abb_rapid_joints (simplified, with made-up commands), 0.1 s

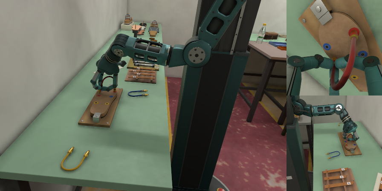R joints 100 14 82 -33 -58 -111, -43 -474 54, 2 -31 -95, 90 42 -11, 5, tips 0 -11 137, 9 5 138, -9 5 138. Torso joints 764. Base. Camera 757 -250 458, -89 -4 -46, -8 100 6
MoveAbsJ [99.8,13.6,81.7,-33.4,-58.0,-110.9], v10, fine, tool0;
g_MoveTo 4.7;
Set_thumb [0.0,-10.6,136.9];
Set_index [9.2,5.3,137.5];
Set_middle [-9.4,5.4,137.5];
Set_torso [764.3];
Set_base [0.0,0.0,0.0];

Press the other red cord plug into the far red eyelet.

MoveAbsJ [99.7,14.3,81.3,-33.0,-58.7,-112.9], v30, fine, tool0;
g_MoveTo 0.0;
Set_thumb [0.0,-5.4,133.4];
Set_index [-0.8,-0.7,130.5];
Set_middle [0.6,-0.6,130.5];
